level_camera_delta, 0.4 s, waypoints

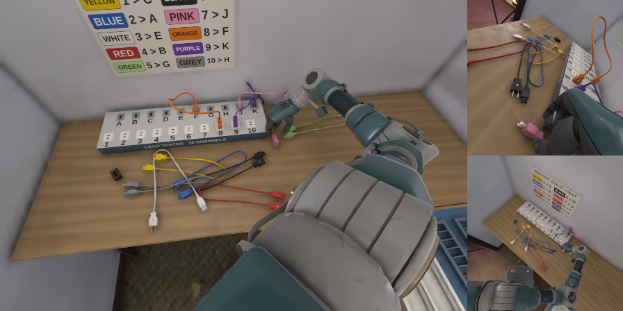R 158 636 503, 0 100 -9, -99 -1 -13, 22, tips 15 21 124, 15 73 125, 7 44 74, -10 40 66, -22 39 59. Base. Head -45 57. Camera 692, 0 84 54, 100 0 0

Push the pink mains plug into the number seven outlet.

R500537497501500500492t500509499i501491499m500500499r500500499l501500500 B500500500
